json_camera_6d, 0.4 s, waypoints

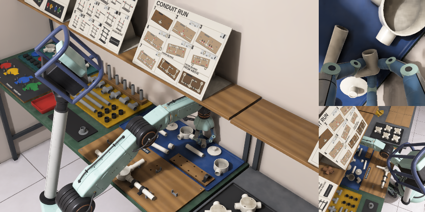R 207 162 1938, 3 79 61, 73 -43 53, 23, tips 0 -20 145, 16 10 146, -17 10 146. Base. Camera 1294, 0 -81 -58
{"arm": {"position": [0.207, 0.162, 1.938], "rotation": [-0.681, -0.431, 0.592, 0.732, -0.429, 0.530], "gripper": 0.023, "thumb": [0.000, -0.020, 0.145], "index": [0.016, 0.010, 0.146], "middle": [-0.017, 0.010, 0.146]}, "base": [0.000, 0.000, 0.000]}

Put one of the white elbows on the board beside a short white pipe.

{"arm": {"position": [0.198, 0.149, 1.923], "rotation": [-0.703, -0.410, 0.581, 0.668, -0.660, 0.343], "gripper": 0.009, "thumb": [0.000, 0.009, 0.127], "index": [-0.019, -0.011, 0.116], "middle": [0.017, -0.010, 0.117]}, "base": [0.000, 0.000, 0.000]}
